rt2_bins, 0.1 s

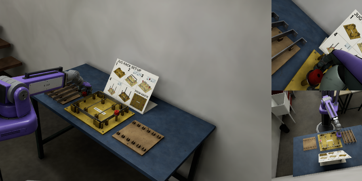R 548 310 73, -1 -1 -100, 91 41 -1, 40, tips 15 20 121, 21 75 123, 4 75 123, -13 75 119, -28 76 107. Base. Camera -5 -1280 1105, 46 73 -50, 87 -49 9

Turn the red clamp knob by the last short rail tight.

0 128 128 128 128 128 165 147 128 128 128 127 127 129 128 128 128 128 128 128 128 128 128 128 128 128
